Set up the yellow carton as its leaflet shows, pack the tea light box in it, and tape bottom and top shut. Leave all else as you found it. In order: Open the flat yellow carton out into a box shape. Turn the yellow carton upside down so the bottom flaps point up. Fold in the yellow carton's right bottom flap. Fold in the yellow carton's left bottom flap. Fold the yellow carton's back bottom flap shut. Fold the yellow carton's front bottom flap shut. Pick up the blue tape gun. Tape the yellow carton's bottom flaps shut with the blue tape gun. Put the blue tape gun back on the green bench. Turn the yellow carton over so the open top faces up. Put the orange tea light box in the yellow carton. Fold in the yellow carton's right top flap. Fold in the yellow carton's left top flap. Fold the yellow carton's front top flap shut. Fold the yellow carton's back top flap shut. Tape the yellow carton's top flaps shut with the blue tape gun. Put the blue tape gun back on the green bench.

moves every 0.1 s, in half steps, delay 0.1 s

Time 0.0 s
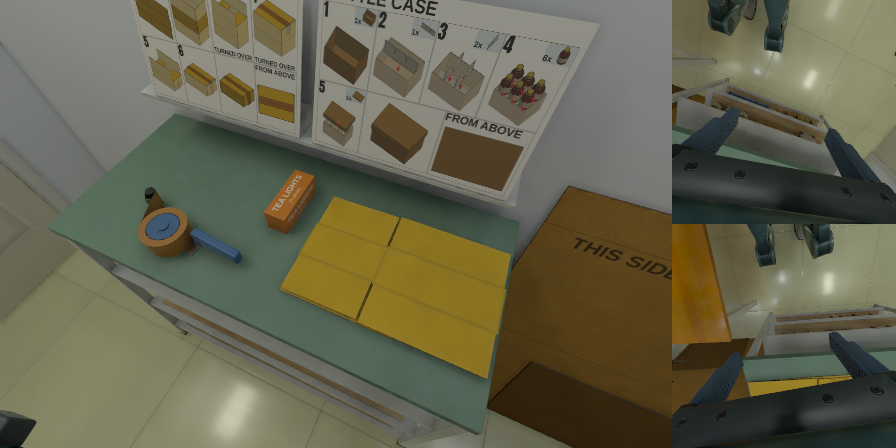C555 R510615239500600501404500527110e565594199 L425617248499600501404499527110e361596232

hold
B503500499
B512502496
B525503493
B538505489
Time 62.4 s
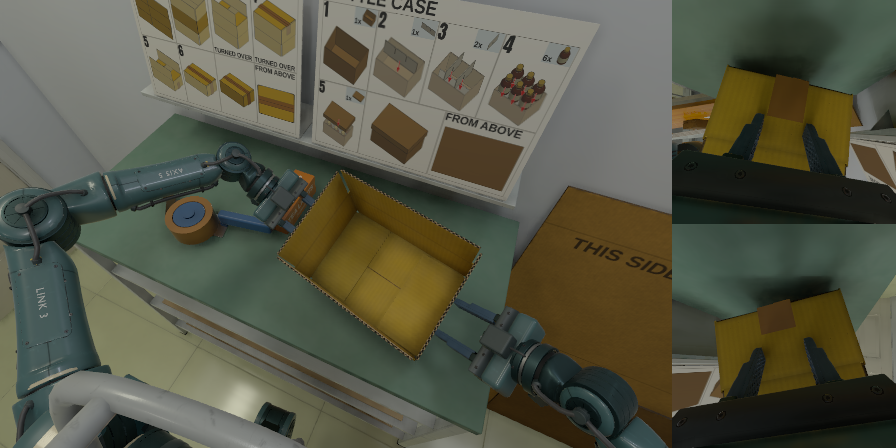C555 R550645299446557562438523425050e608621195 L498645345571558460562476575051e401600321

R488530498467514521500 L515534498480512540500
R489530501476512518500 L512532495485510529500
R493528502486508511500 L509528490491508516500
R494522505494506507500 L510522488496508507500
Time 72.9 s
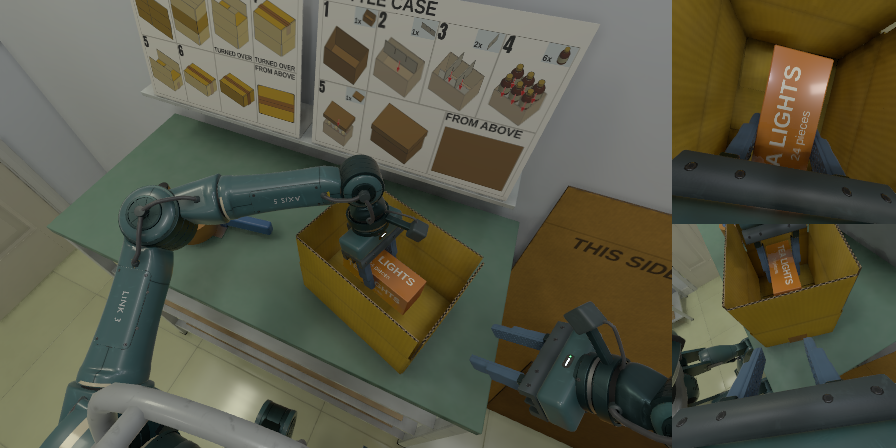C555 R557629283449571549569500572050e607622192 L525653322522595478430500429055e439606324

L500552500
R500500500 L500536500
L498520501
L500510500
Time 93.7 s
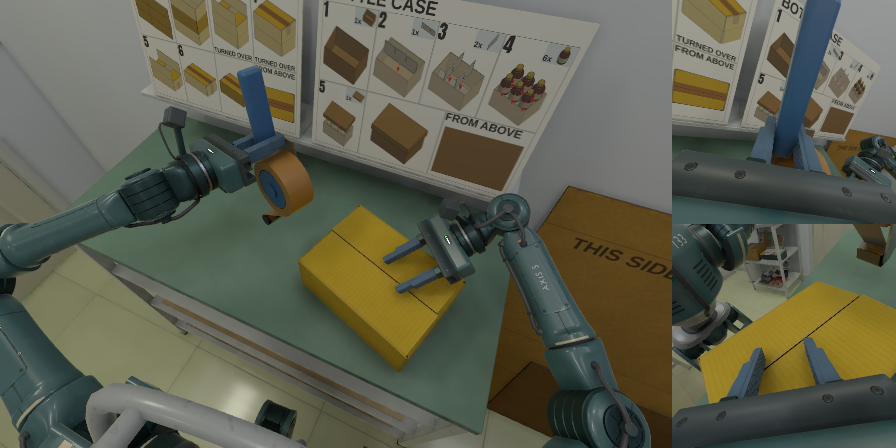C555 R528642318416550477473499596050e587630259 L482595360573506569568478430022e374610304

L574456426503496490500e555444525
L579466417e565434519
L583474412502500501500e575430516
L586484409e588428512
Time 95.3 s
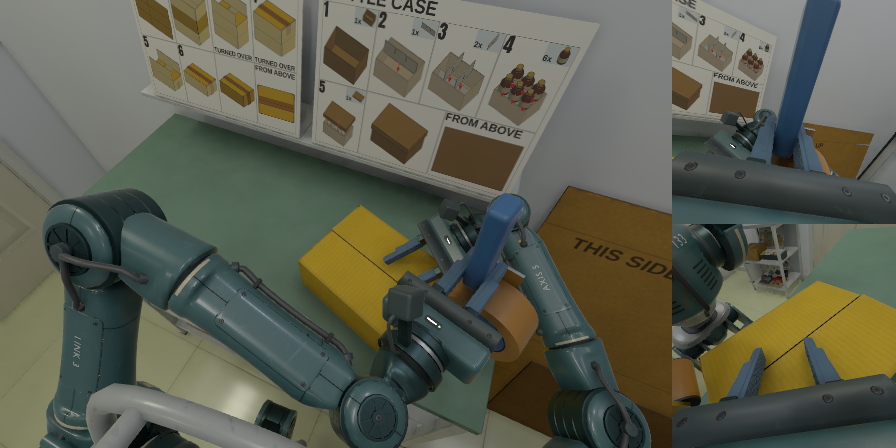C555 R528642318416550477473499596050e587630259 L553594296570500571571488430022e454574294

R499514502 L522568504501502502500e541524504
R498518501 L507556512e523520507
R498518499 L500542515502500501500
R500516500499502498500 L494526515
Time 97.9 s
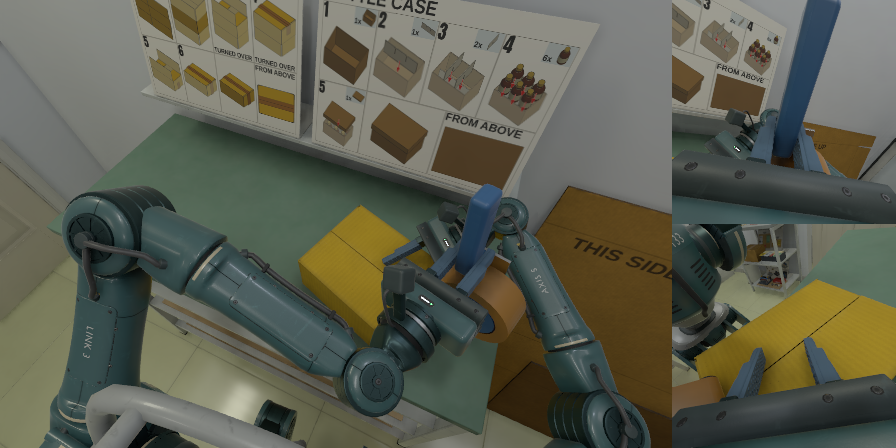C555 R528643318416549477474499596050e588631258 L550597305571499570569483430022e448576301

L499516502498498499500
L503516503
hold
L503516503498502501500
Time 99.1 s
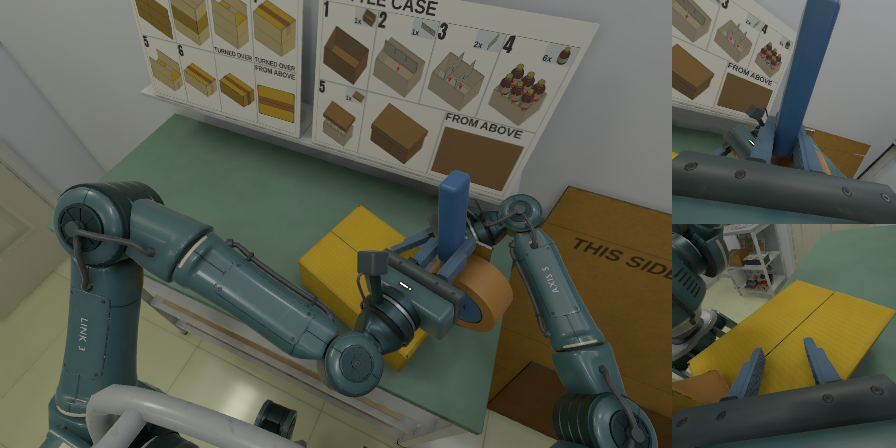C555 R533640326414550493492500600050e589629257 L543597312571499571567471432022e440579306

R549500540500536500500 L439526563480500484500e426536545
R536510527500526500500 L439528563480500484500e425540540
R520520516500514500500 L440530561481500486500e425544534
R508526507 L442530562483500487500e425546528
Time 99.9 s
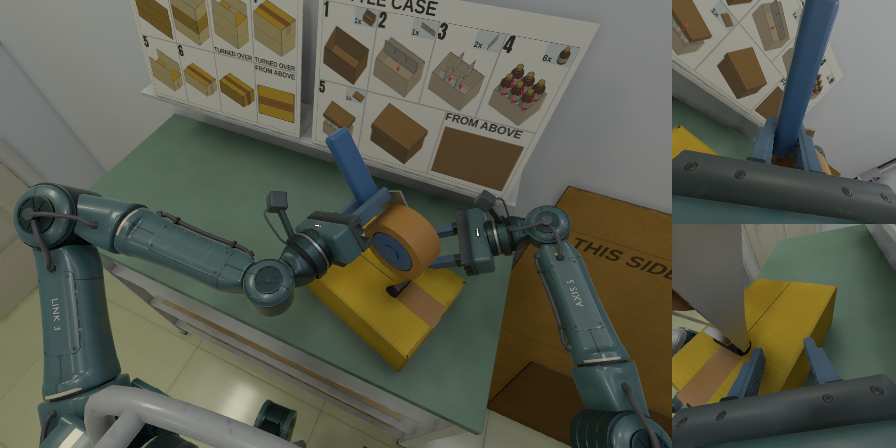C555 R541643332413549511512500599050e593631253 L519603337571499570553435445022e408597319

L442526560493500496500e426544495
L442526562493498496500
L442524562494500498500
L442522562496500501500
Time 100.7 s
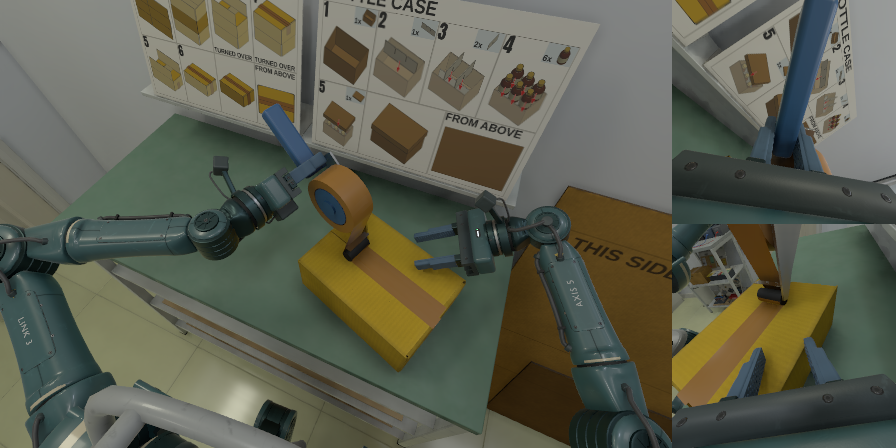C555 R541643332413548510512500599050e593631253 L494608361571499570543422455022e381614312

L447520559498498501500
L451518554498500501500
L455516547499500502500
L460516542499500502500e482508484
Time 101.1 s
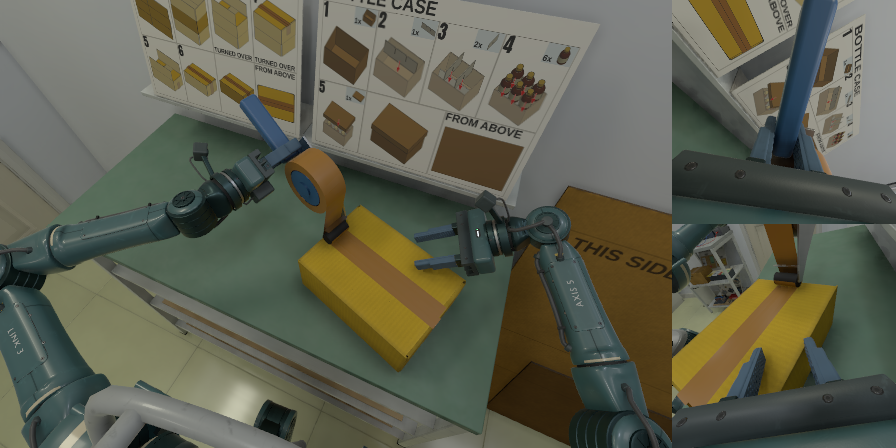C555 R541643332413548510512500599050e593631253 L483610371571499570540418458022e374619308

L471520533499500502500
L483520522498500499500
L496518507497500497500
L505522497495498494500
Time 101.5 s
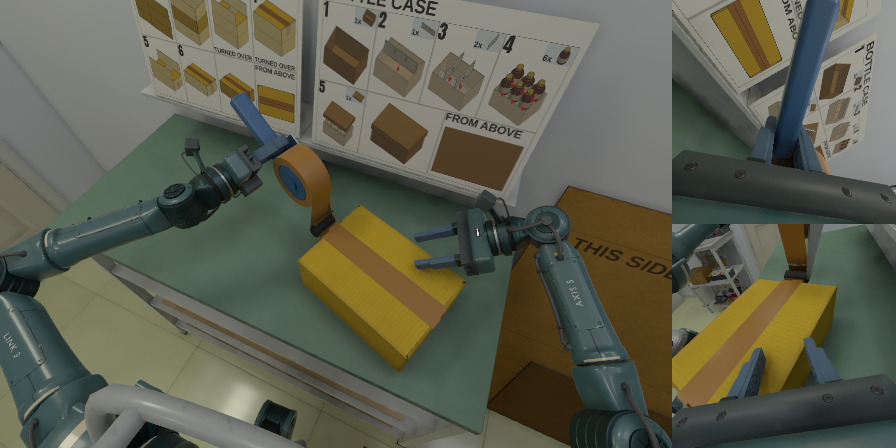C555 R541643332413548510512501599050e593631253 L479614376571500570541418459022e372621307

L512522489e500526506
L515522486497500497500e505530510
L514528489495502496500e504528507
L514530488495504496500e506536508
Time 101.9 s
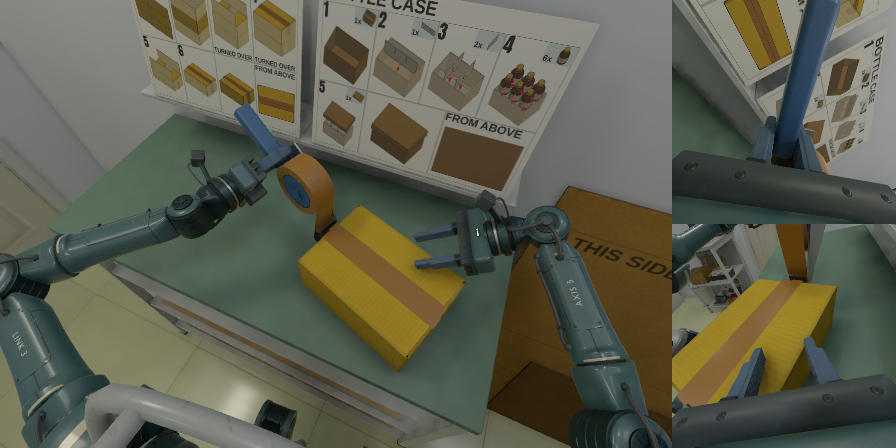C555 R541643332413548510512501599050e593631253 L480619375570500572541418460022e373626308

R502518501 L520522483500504500500e506530508
L523504478507502506500e509518511
L531482472513502512500e513496512
L535472467518504518500
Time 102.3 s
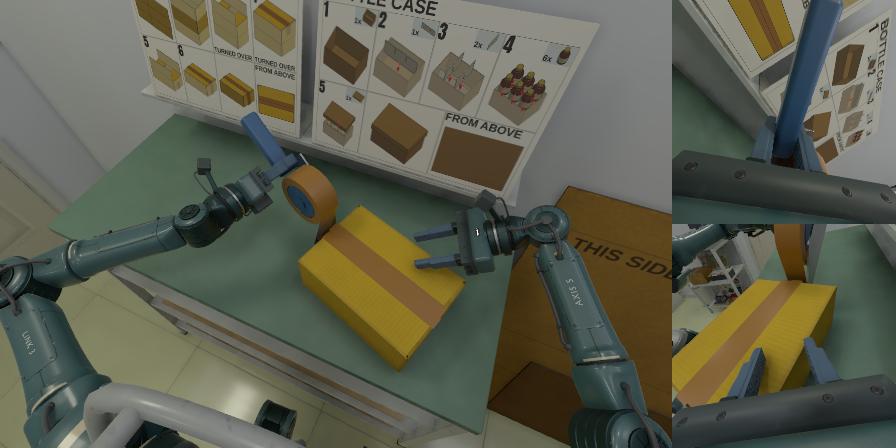C555 R541643332413548510512501599050e593631253 L484621371569500572548425454022e374630310

L537466467519504520500
L534466470518502518500
L528472477513502512500
L520482483507504506500
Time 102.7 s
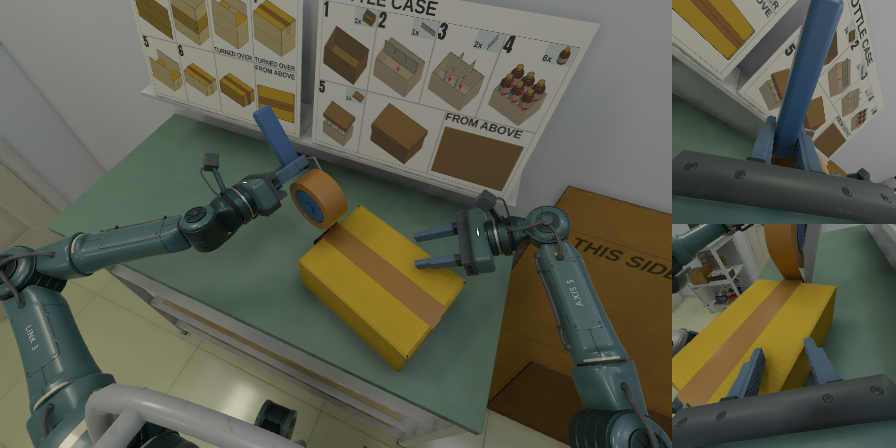C555 R541643332413548510512501599050e593631253 L489615366570500572558442443022e378626313

L511490491502504501500
L508494494
hold
hold
L502494499
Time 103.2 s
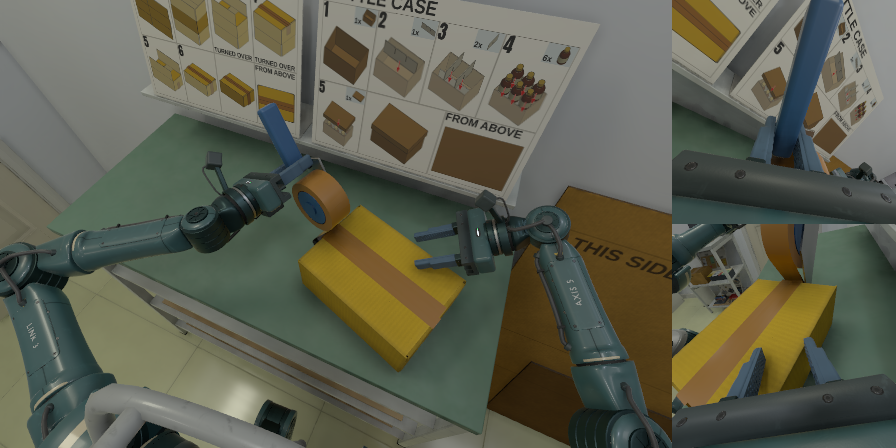C555 R541643332413548510512501599050e592631253 L490614365570500571559445442022e379625313

L499490502
R502514499 L494484507499502498500
R505510497 L490478512501500502500
R509502492 L489472516506500508500
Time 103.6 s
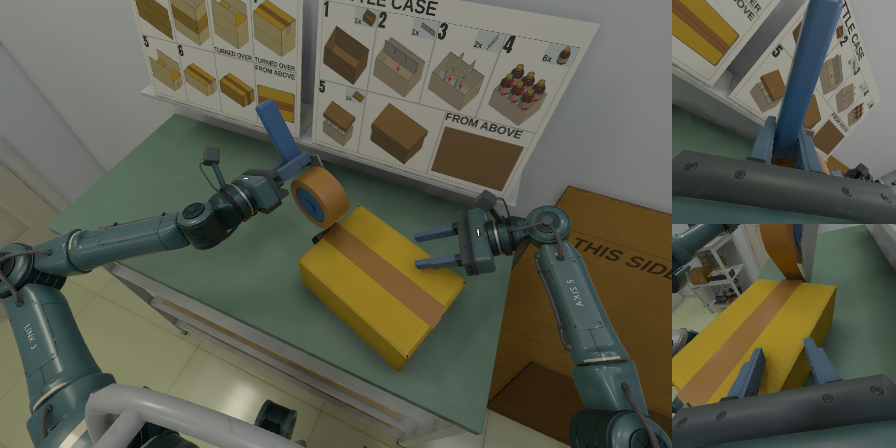C555 R542643332413549510512501599050e593631252 L489611366571500571559445441022e378624312

R512492487501500496500 L490464512511500512500
R516478480501502496500 L489460509514502515500
R521466473501504498500 L489462503515504519500e491470487
R525464464501510498500 L484476499513508525500
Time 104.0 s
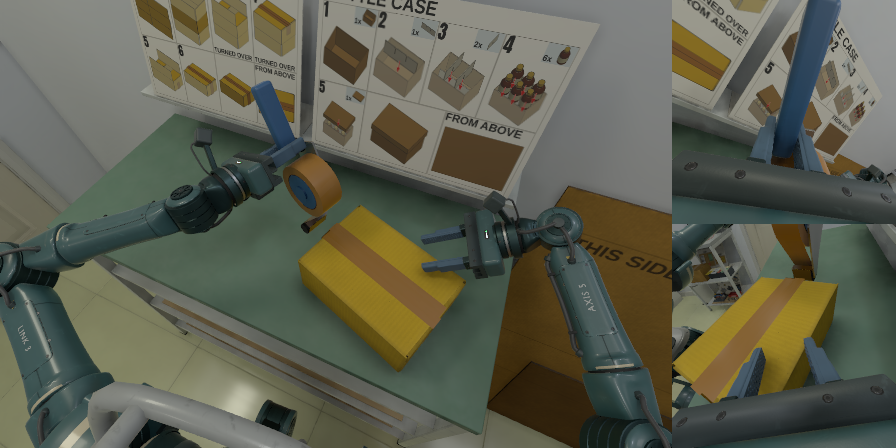C555 R545639328414550512514500599050e596629248 L487604368572501570564458435022e377620310

R530466455499514496500e535478439 L481492494512512531500
R533468445498520493500 L473512492507518533500
R532474441497524495500 L467528490502522536500
R534480435495530494500 L462544489497524537500
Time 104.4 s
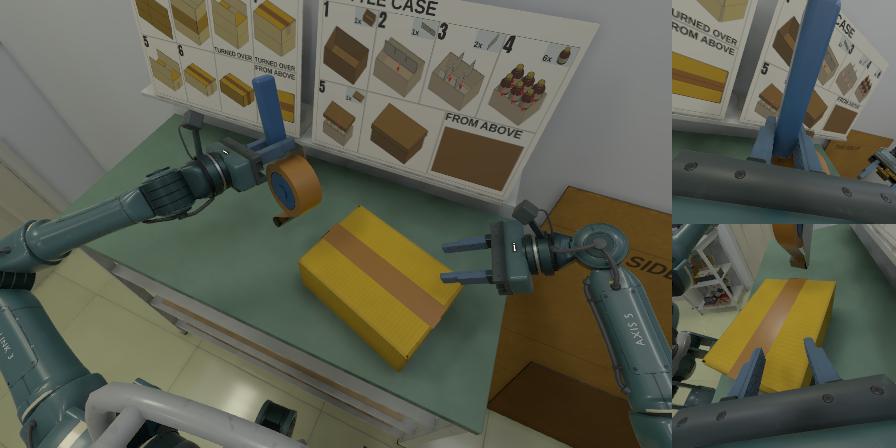C555 R552633317419553523527501596050e603625233 L481606367577516561563478426022e372616305

R535482433496532493500 L458552487494526536500
R535482431497534491500 L454558486491528537500
R538482430497534491500 L452560486492530539500
R538482430496532493500 L451562483492532539500
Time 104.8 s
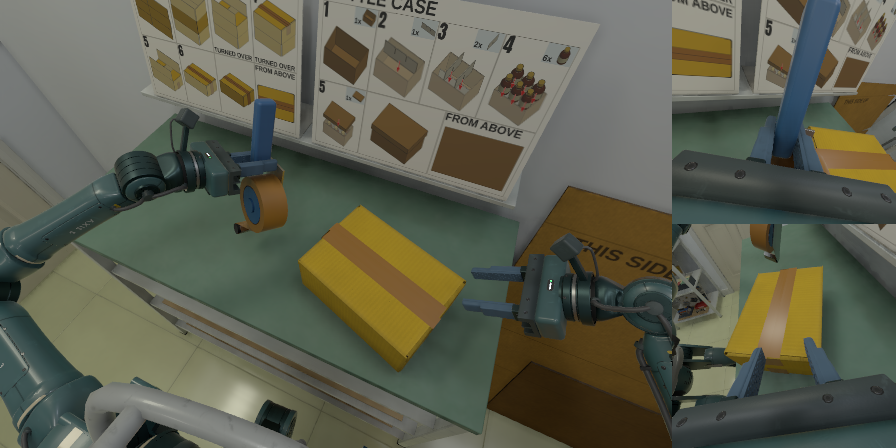C555 R559629303430559540550501586050e608624211 L472618365580540545552491415022e368619301

R535482433496530493500 L448560485492532539500
R530486442496526493500 L444558483494536542500
R524490453495522494500 L439558482494540542500
R518492466497516497500 L433558480493546544500
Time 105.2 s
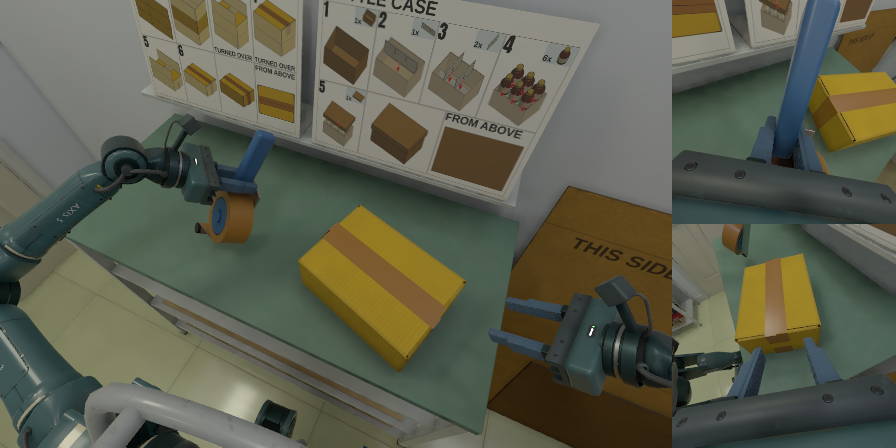C555 R566626290442563552567500575050e608625195 L460630362574563524531500405022e367621301

R513494477499510498500 L426558482495552544500
L420558482497556545500
R501500496498502499500 L413562485499560546500
L412564486501558544500e512492510
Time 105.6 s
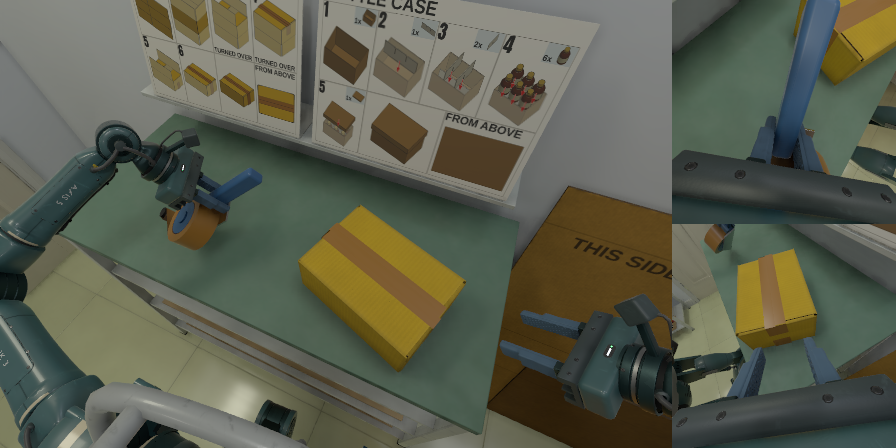C555 R567625288446564554570500571050e607625192 L444642359554584498491504400022e370620304

R500500500500500500500 L415564489504554543500
L427560493507544540500
L441560495509536538500
L457558496511526534500
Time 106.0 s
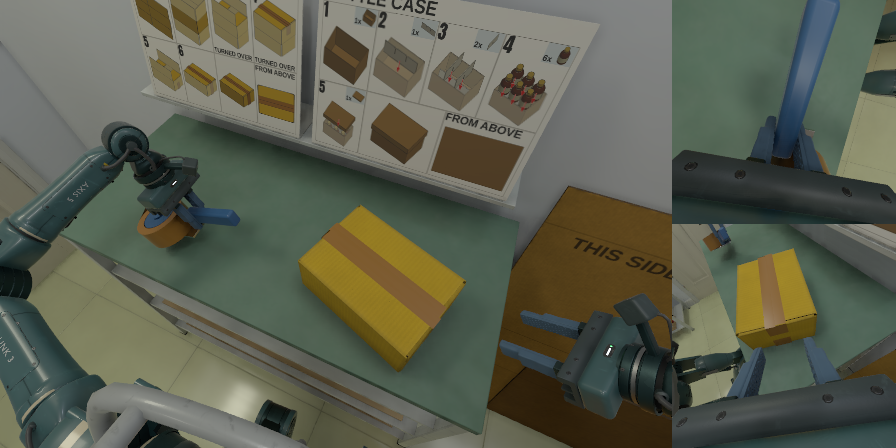C555 R567625288446564554570500571050e607626192 L429655357528596490458502409022e370620304

L472554496512518531500
L486546498511508526500
L497540497510502524500
L502532499509500519500
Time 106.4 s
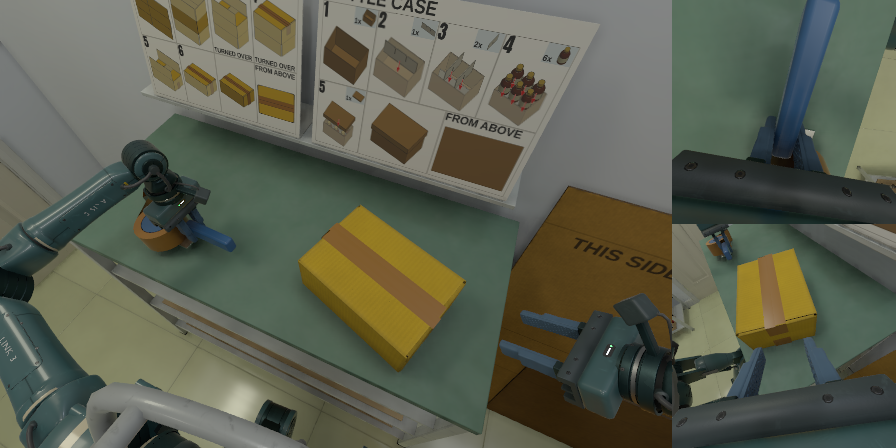C555 R567625288446564554570500571050e607626192 L425666357508600496451500413022e370622305

L502524499508500515500
L501514498505500510500
L501508498502500507500
hold
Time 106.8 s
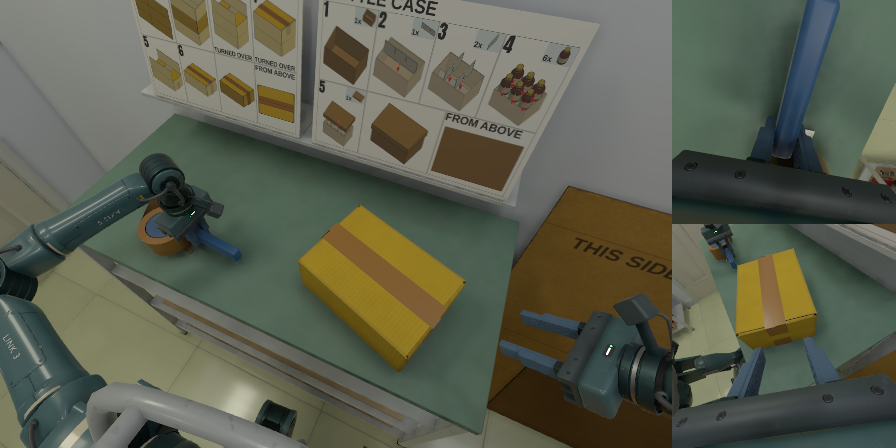C555 R567625288446564554570500571050e607626192 L426670357501600500451500413022e371622305

L500500500
hold
hold
L500500500500500500523
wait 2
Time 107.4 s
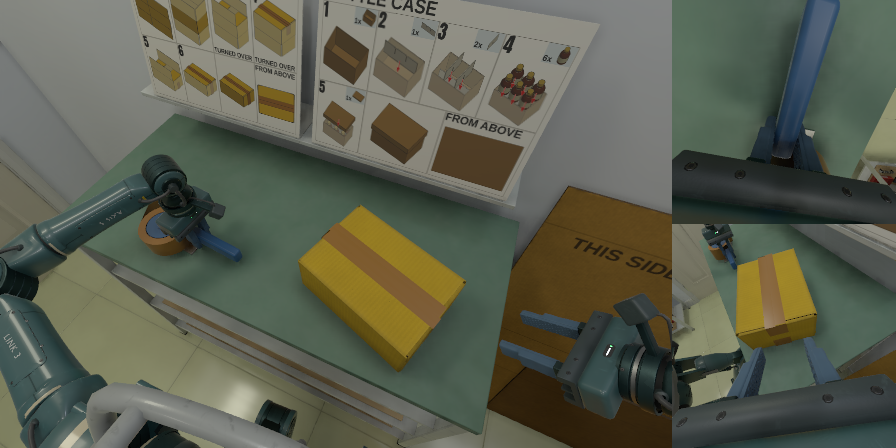C555 R567625288446564554570500571050e607626192 L426670357500600500451501413027e371622305

hold
hold
hold
L500496500
L500486500
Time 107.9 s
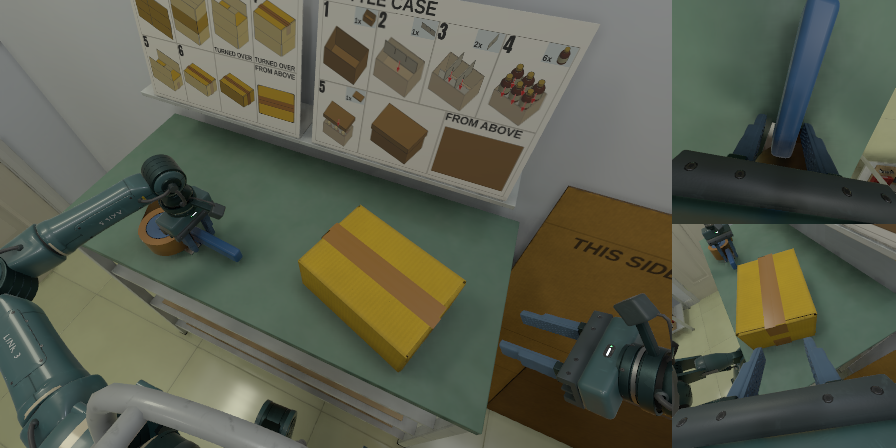C555 R567625287446564554570500571050e607626192 L426670357500600500451500413045e371622305

L500466500
L500444500e504478499
L501424498
L498412493
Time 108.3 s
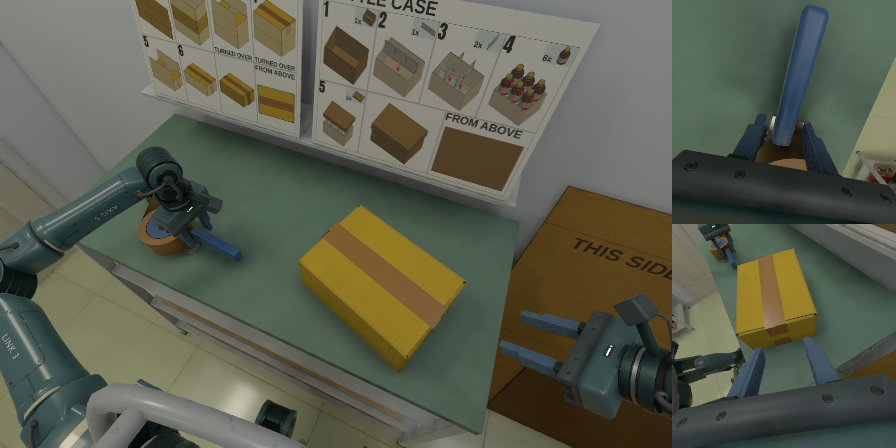C555 R567626288446564554570500571050e607626192 L426661357500600500451500413045e372618305

L494410486
L489414474
L484422464
L481434459
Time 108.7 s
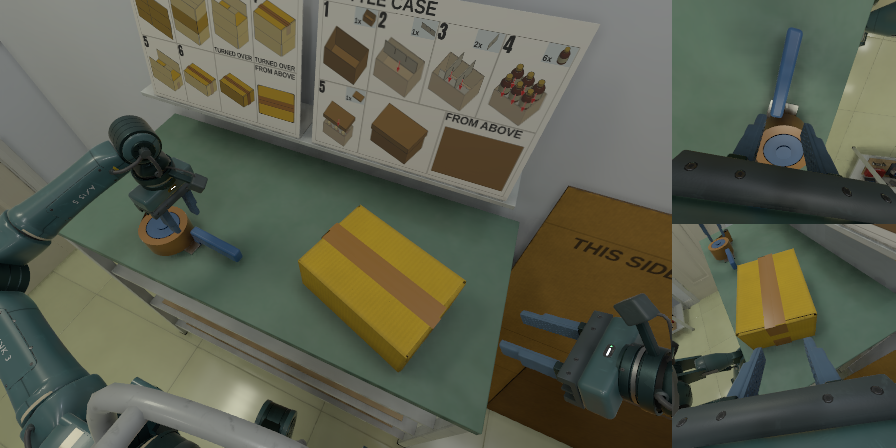C555 R567625288446564554570500571050e607626192 L424643352500600500451501413045e372615304

L482448461e489486482
L487466473e492480483
L492480485e495484488
hold
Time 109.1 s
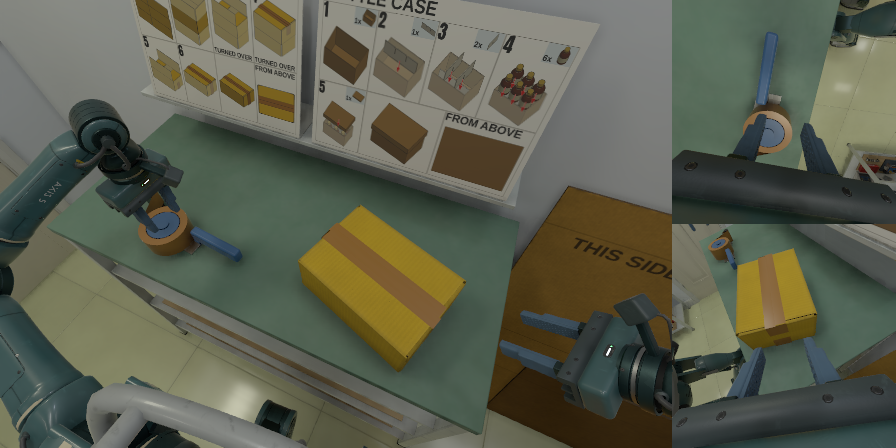C555 R567625287446564554570500571050e607626192 L421633346500600500451501413045e370612301

R500500500
hold
hold
hold
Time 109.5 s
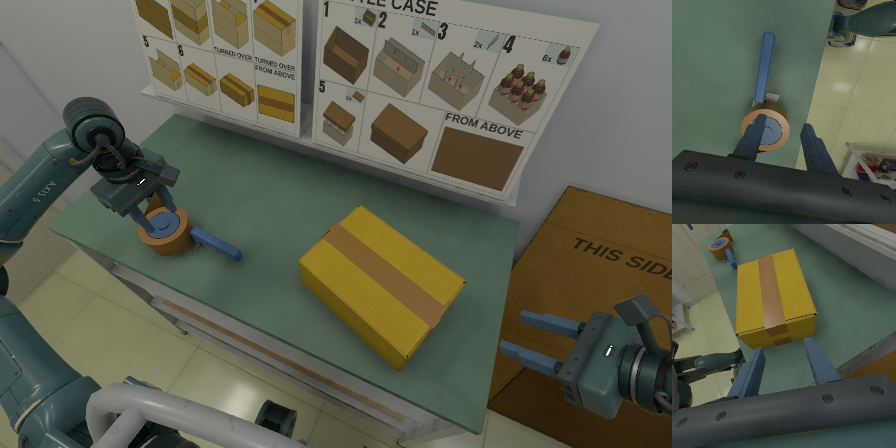C555 R567625287446564554570500571050e607626192 L420633345500600500451500413045e370611301

hold
hold
hold
hold
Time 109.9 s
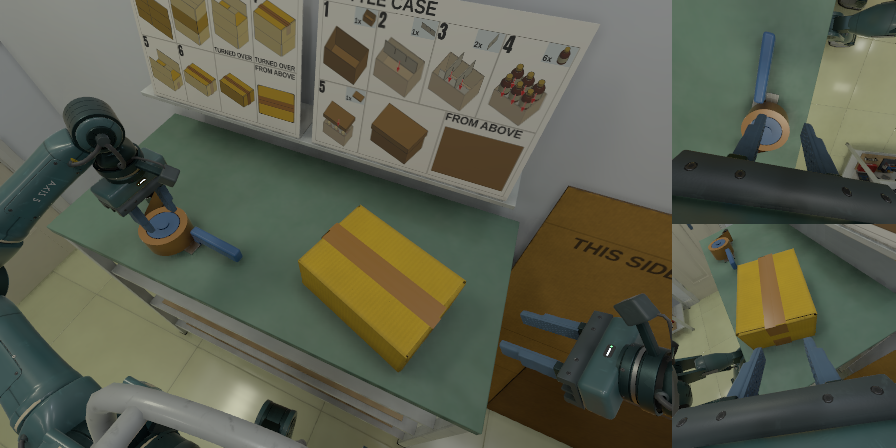C555 R567625287446564554570500571050e607626192 L420633345500600500451500413045e370611301

hold
hold
hold
hold
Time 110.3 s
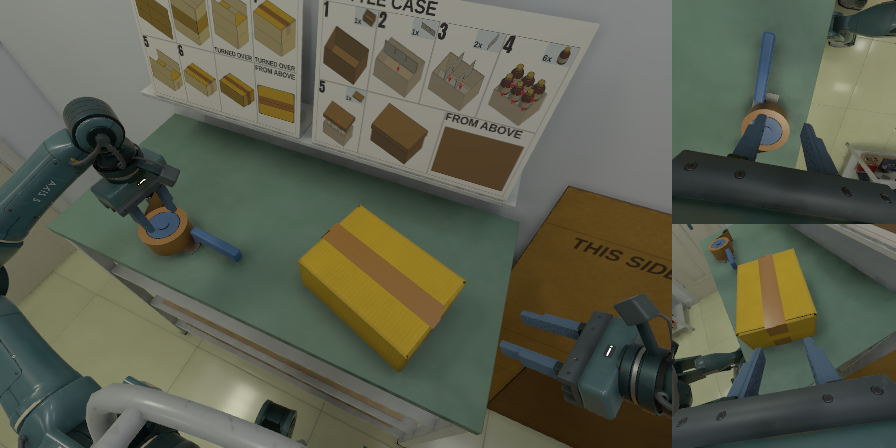C555 R567625287446564554570500571050e607626192 L420633345500600500451500413045e370611301

done
